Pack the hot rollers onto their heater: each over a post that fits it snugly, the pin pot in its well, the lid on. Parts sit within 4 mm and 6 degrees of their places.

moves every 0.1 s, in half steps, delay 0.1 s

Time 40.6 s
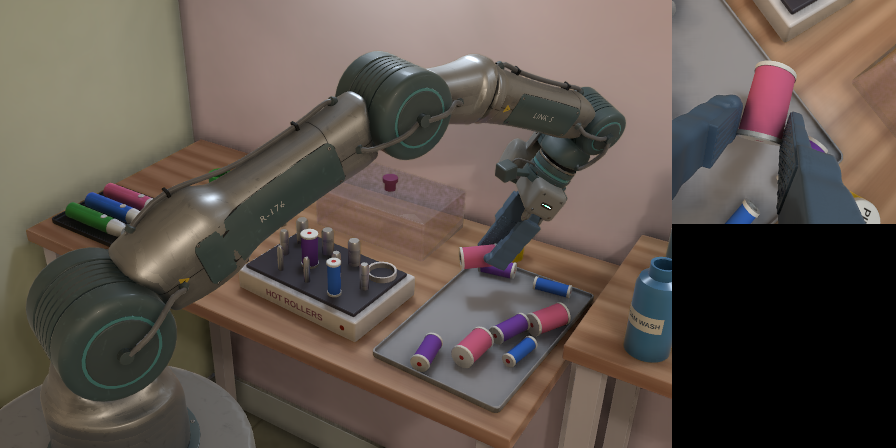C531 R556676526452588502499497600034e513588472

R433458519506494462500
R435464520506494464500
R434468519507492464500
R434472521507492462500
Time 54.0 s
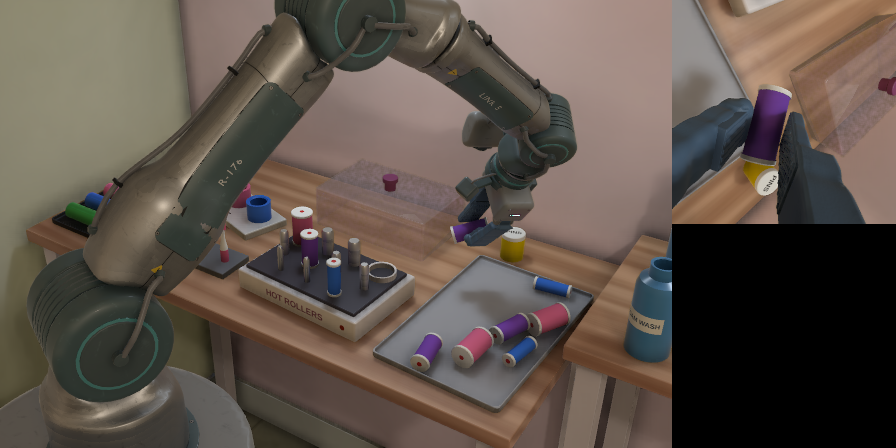C531 R550667530474582551483444581026e500560457

R465482484519474481500
R465484484519474479500
R467486485520474480500
R467488486519474480500
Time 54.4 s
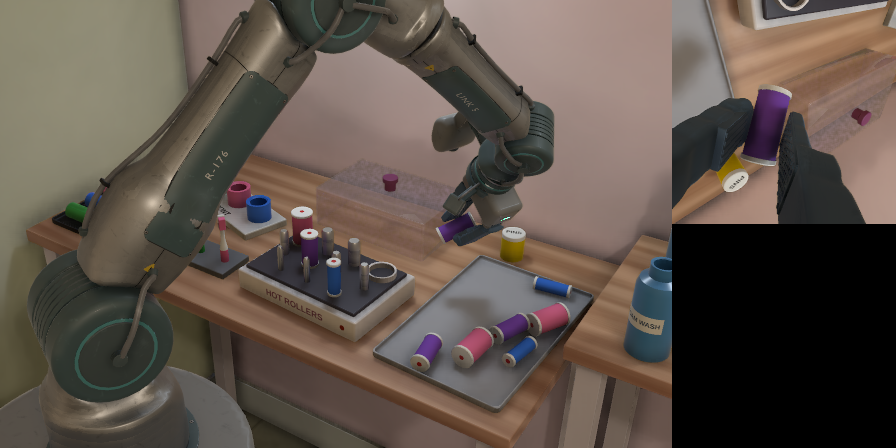C531 R543664527476578557460438567026e495554453

R468488484518474480500
R466488483518474478500
R465488483519474479500
R466490485520474480500
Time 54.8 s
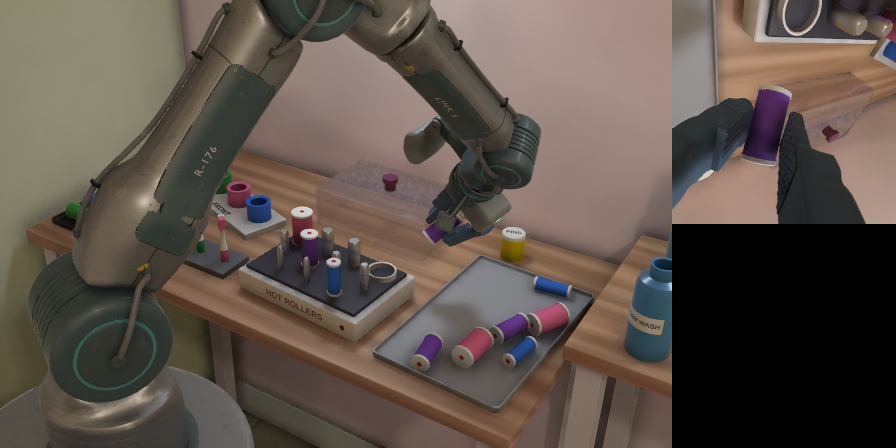C531 R536662524476574563439438549026e491550449

R467490486519474480500
R467490486519474479500
R465490484518474479500
R464494484518474481500
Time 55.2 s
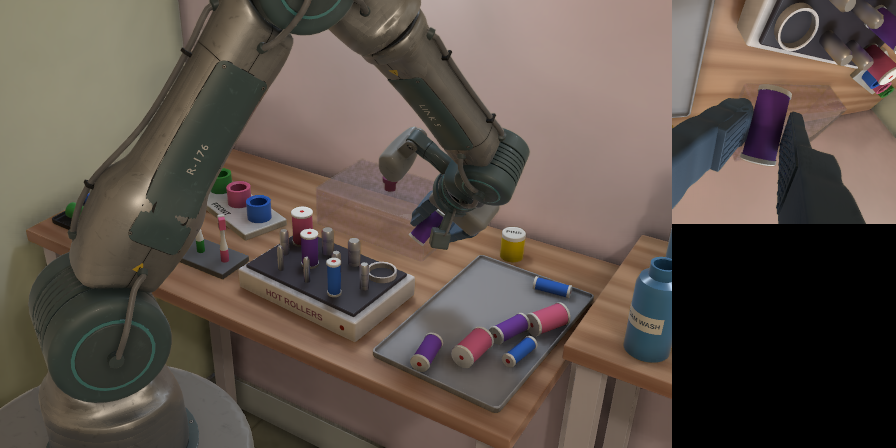C531 R530660521474568569423443528026e488547446

R465494485518474480500
R467494485519474479500
R466494484520474480500
R465496483519474480500
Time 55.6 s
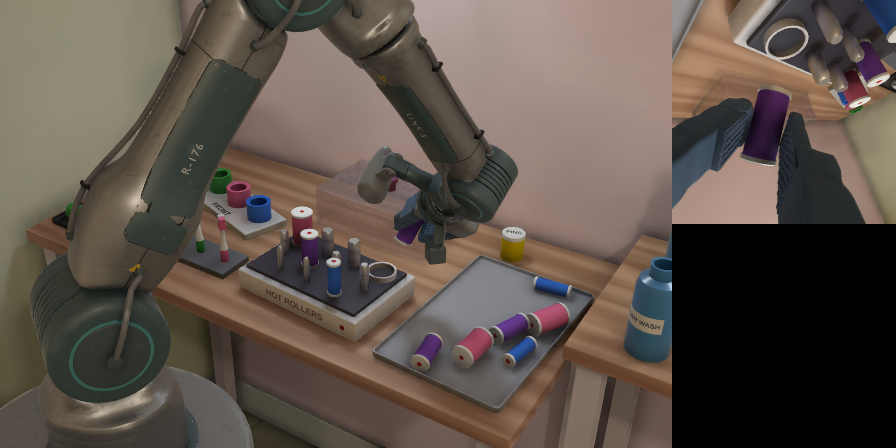C531 R523659518471562572412454505026e487545444

R465496484519474479500
R465496484519474479500
R465498482519474481500
R465500484518474481500
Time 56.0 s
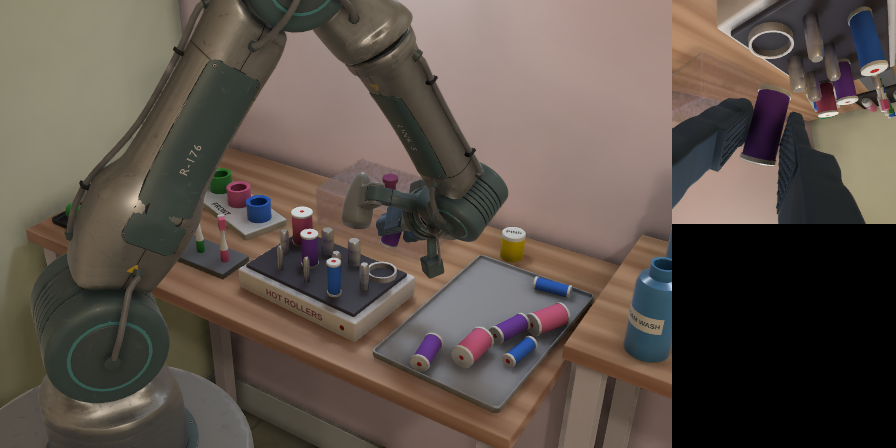C531 R516659515466557575407468482026e487545443

R463502484519474479500
R464504483518474478500
R464504483518476480500
R472506486514480484500
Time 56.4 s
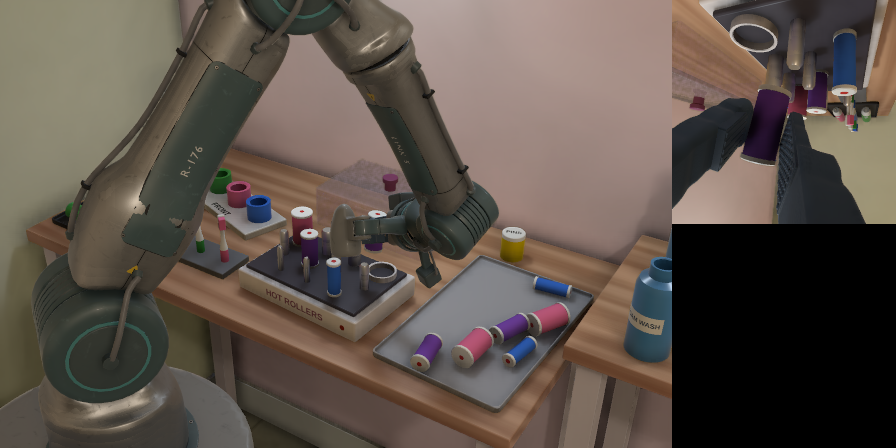C531 R509660511460552575409486461026e488545442

R478506490511484488500
R487504494506490494500
hold
hold
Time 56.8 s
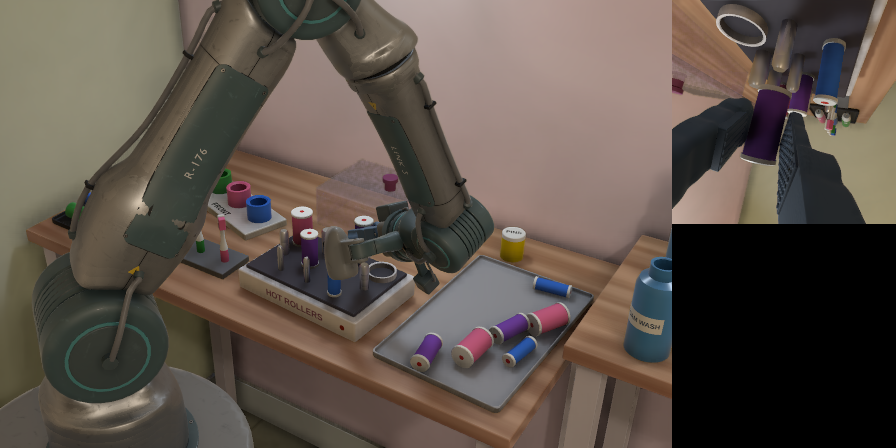C531 R506661509456550575412496452026e490547442

hold
R497506501501500498500
R498514499
R498520499
R498520499
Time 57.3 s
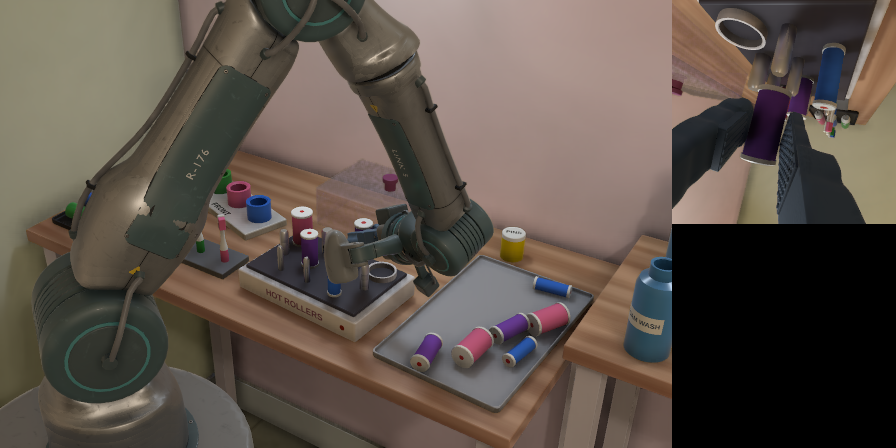C531 R506663509457550575412497452026e491547442

R498518499
R498518499
R498526499
R497534501498500499500
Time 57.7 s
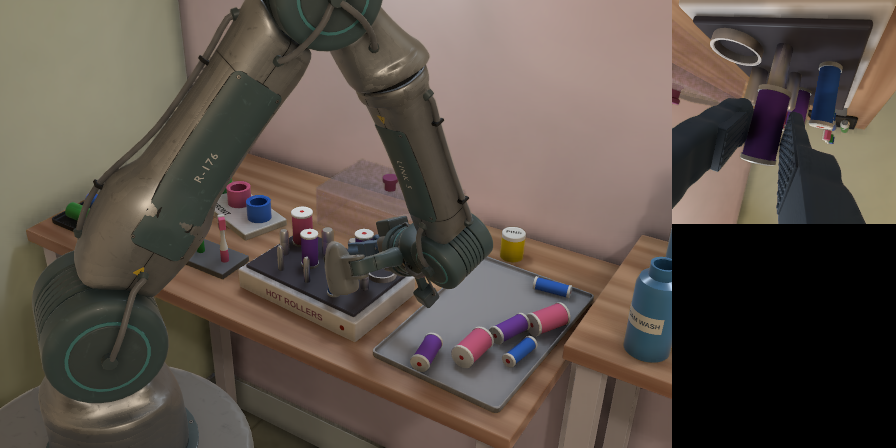C531 R506667509457550575412497452026e494550444

R497538501
R496534500
R496526500
R497518501
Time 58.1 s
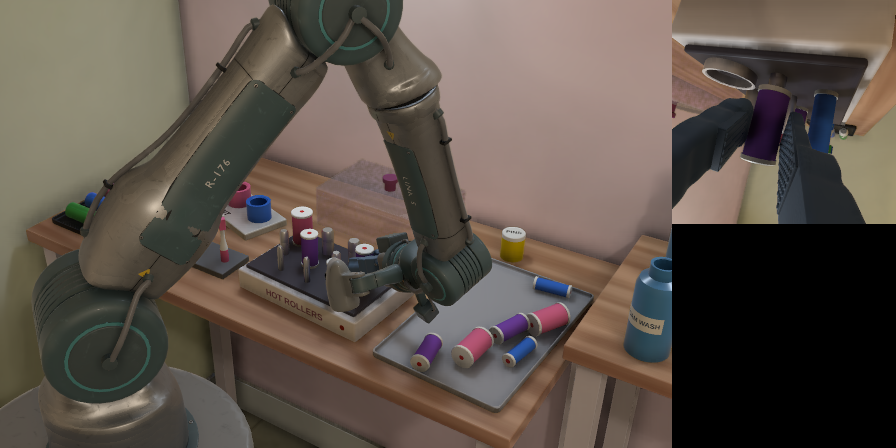C531 R506674509457550575413497452026e499555446

R497510501
hold
hold
hold
R498498499
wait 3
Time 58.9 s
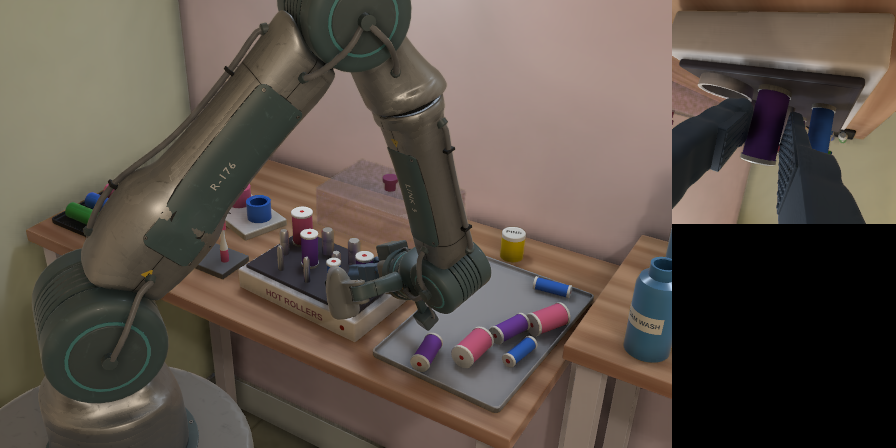C531 R506677509457550575413497452026e501556446

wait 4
R498498499500500500510
R497498501
R497500501
hold
hold
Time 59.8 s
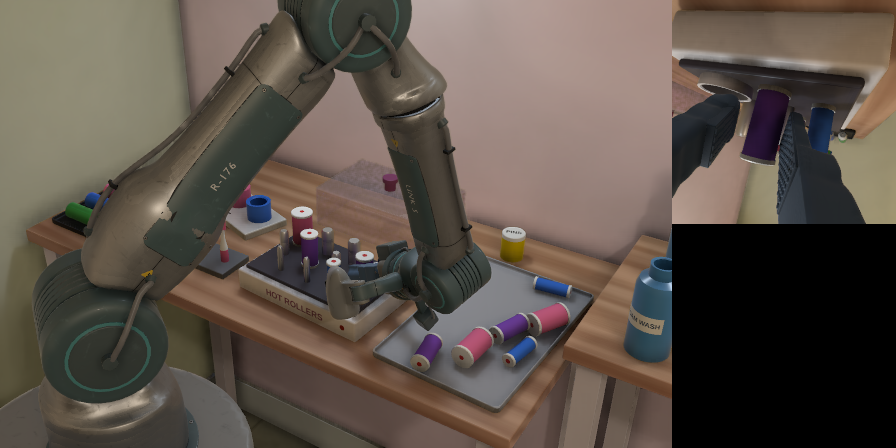C531 R506677509457550575413497452036e501556446

R497498501
hold
R493498497
R492492494
R499476484
R509460476498504499500
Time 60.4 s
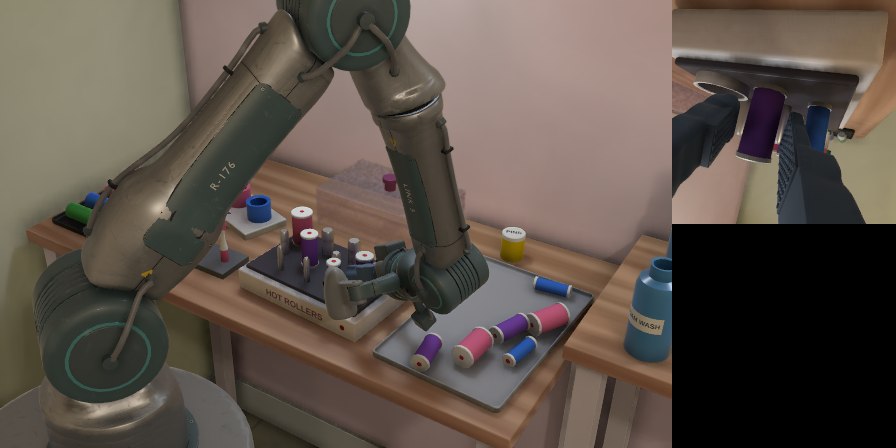C531 R505675508457550575412497452036e500555445

R518454475496512500500
R520458481491520500511
R525474482487526501500
R530488481485532501500
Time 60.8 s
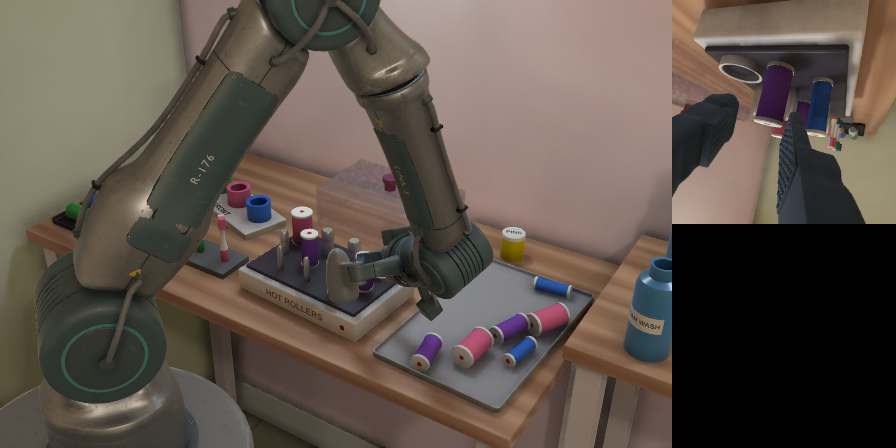C531 R509668504465554577408495461044e494549440

R533498478484534499500
R533502476484534499500
R533506476484534500500
R534508476482534501500
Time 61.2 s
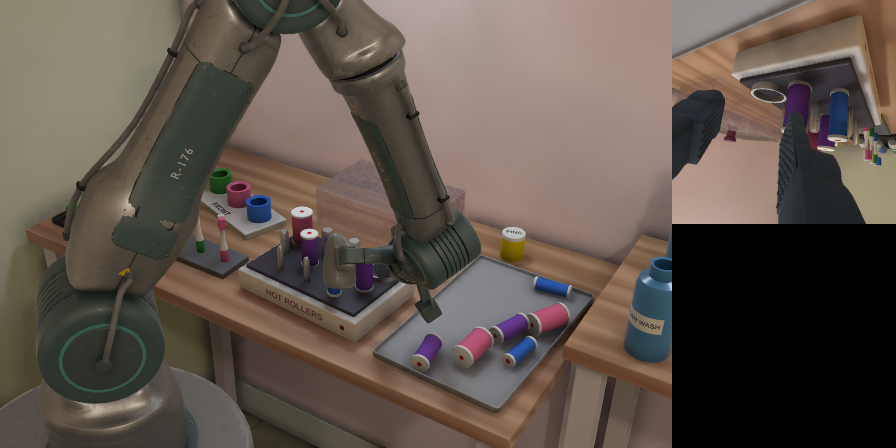C531 R517668499483562576401491486047e487543436

R534510476482534500500
R532512476484534499500
R531514476484532500500
R532514476484532499500
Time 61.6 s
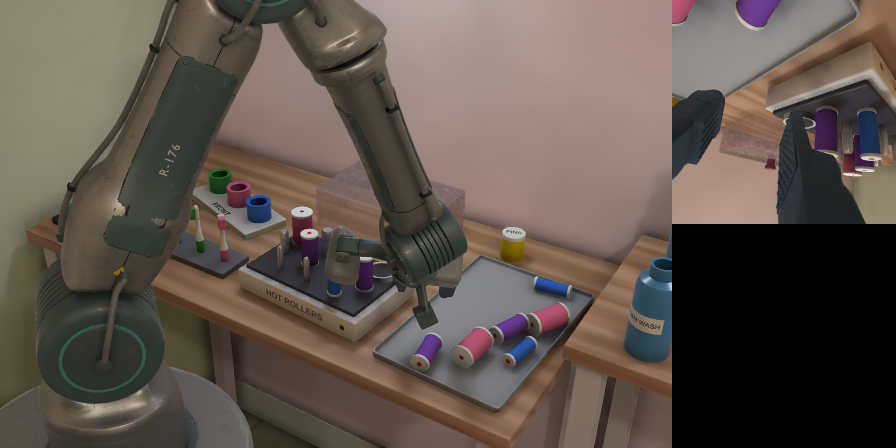C531 R524670494501571570401490512047e482540434

R533514477484534500500
R532516476483534499500
R531520474483534500500
R532520473483534501500
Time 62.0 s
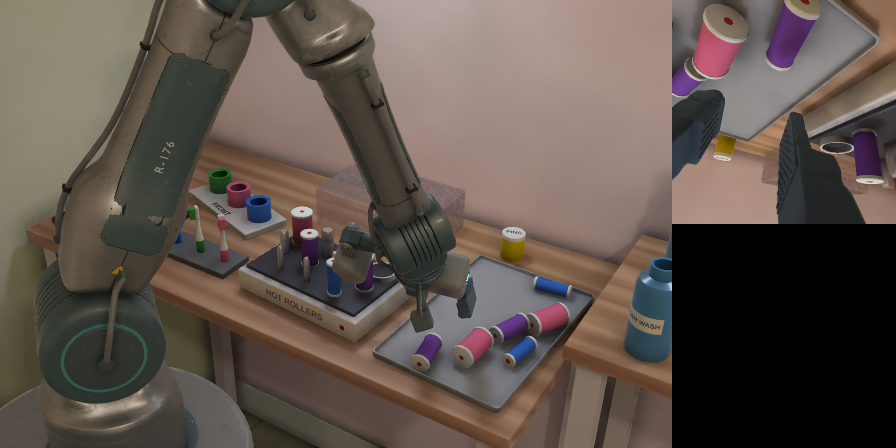C531 R532674489517579559407493536047e479539435

R531522473482534500500
R531524473483532498500
R524522478486528500500
R516518484490520500500
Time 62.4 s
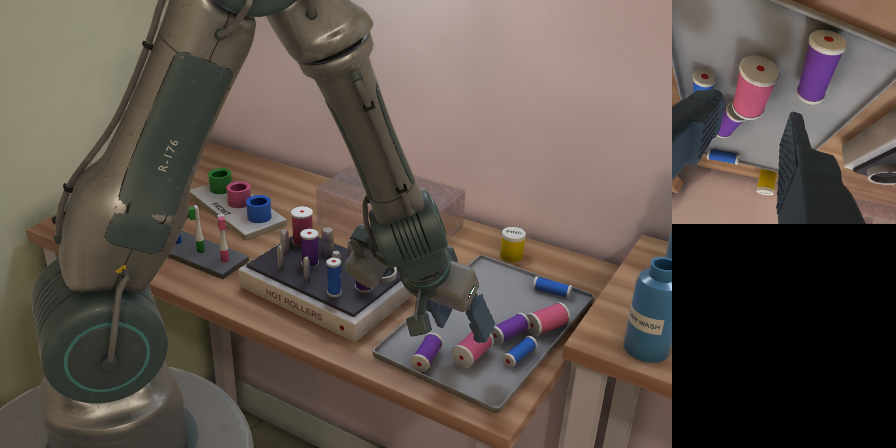C531 R539680483529585543419498558047e479540437

R506508491494510499500
hold
hold
hold
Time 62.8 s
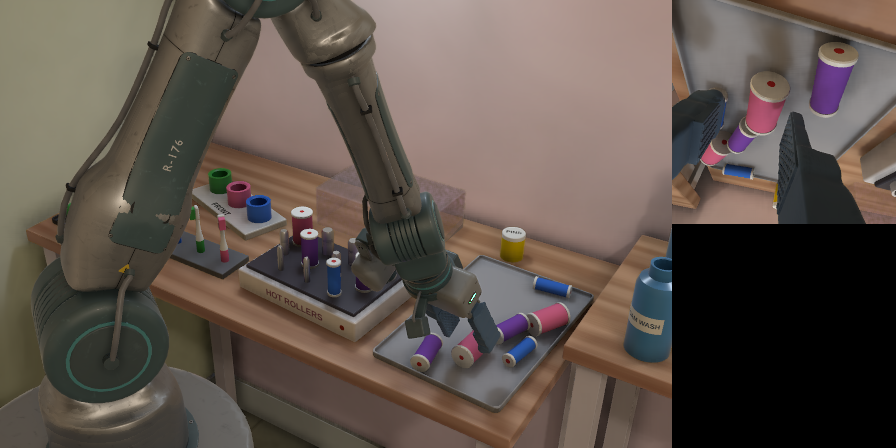C531 R540682481531587538423500563047e480541439

R498498501
hold
R500498500
R501498502
hold
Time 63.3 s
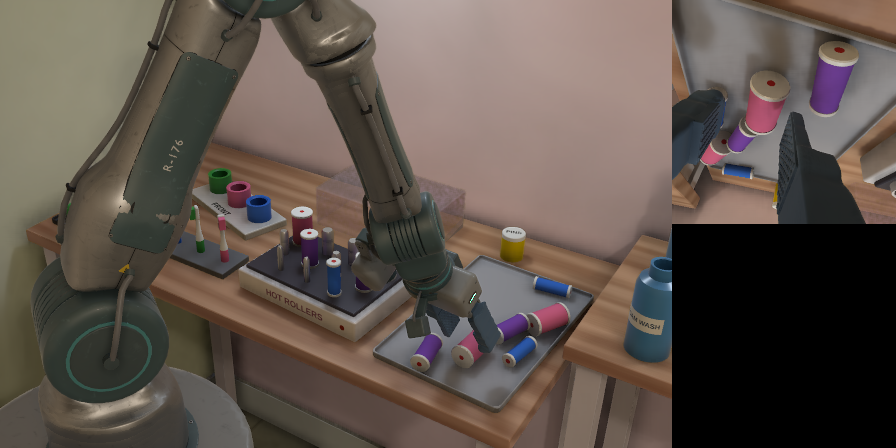C531 R540682482531587538423500563047e481541439

hold
R497496500
hold
R497504500
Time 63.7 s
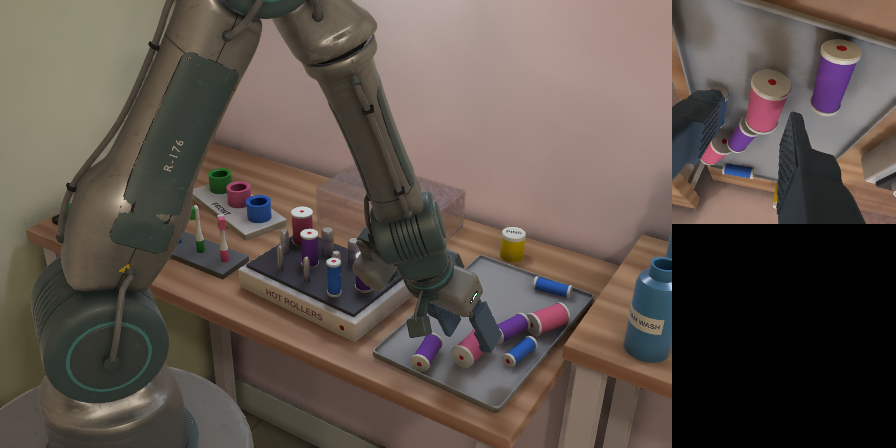C531 R541682482531587538423500563047e481541439

R499514498
R499526498
R499532498
R497532500
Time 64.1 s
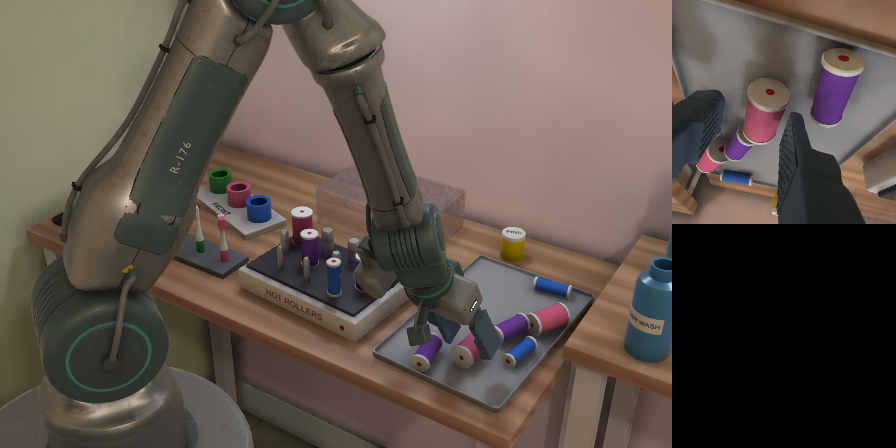C531 R541686482531587538423500563047e484542440

R497526500
R497516500
R497508500
R497502500
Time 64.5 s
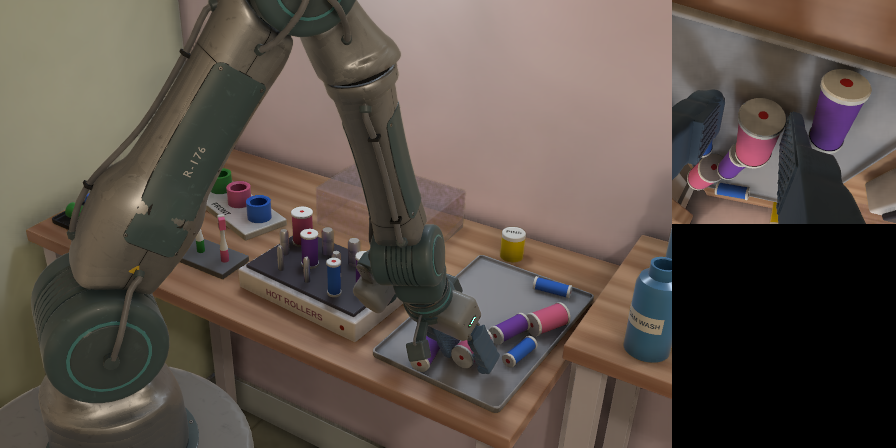C531 R541691482531587538423500563047e489546443

hold
hold
R497498500500500500460
R497498500500500500460
R498496501500500500460
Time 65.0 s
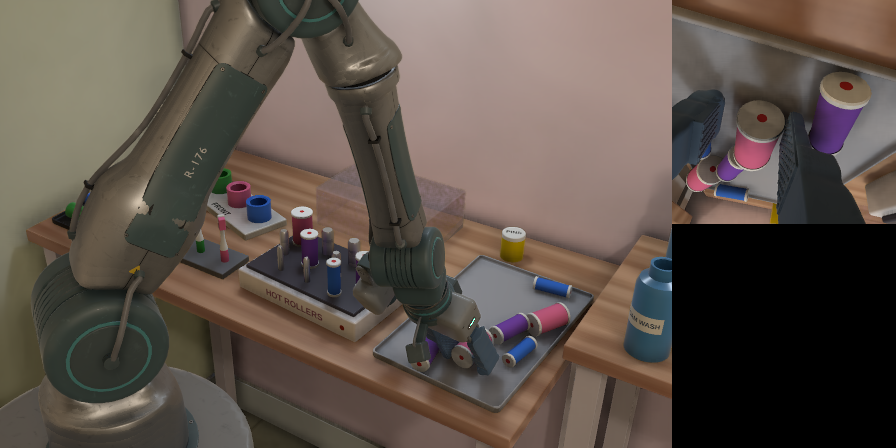C531 R541692482531587538423500563047e489547443

R500496500500500500460
R499496498500500500490
R497490500500500500490
R497476500502500499490
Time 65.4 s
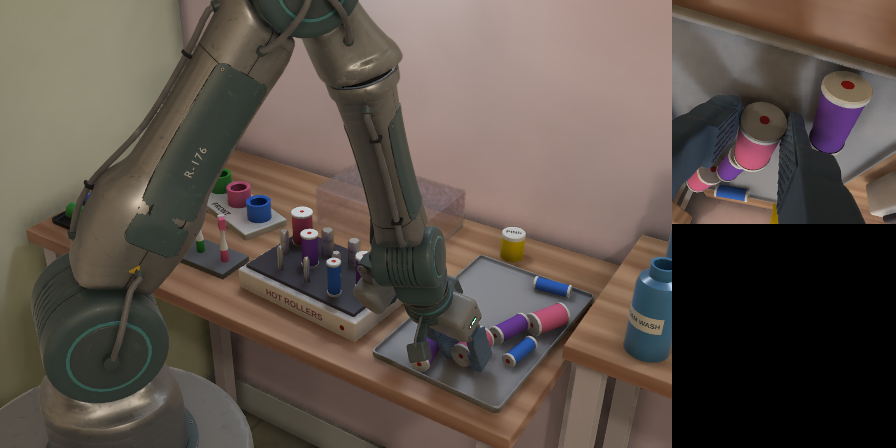C531 R541692482531587538423500563034e489546443

R496462501500500500500
R494454502
R494454505497502503500
R492458506498502504500
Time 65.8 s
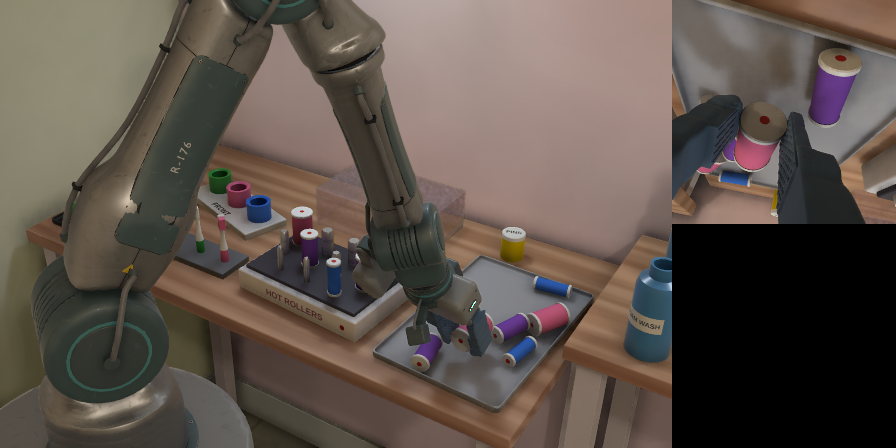C531 R540684482531587538423500563034e484543440

R492466506498502507500
R491472505497502505500
R490476506497502505500
R491478508497502505500
